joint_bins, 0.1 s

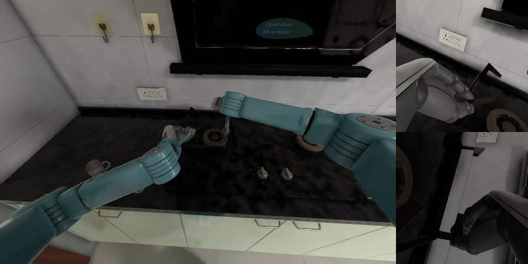R joints 90 21 -89 78 25 -60 13, 715 -130 145, 54 -54 -64, 71 70 1, 0, tips 15 38 124, 23 53 126, 6 53 126. L joints 53 23 -63 120 -7 -89 130, 554 36 145, 58 -58 -58, -71 -70 0, 0, tips 15 -39 124, 24 -53 125, 6 -54 125. Torso joints 257. Base. Head 0 43. Camera 172 0 517, 73 0 -68, 0 -100 0

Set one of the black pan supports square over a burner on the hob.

126 131 128 128 126 130 129 2 128 128 128 128 128 128 128 128 128 128 123 126 121 126 132 128 0 128 128 128 128 128 128 128 128 128 128 128 128 128 128 128
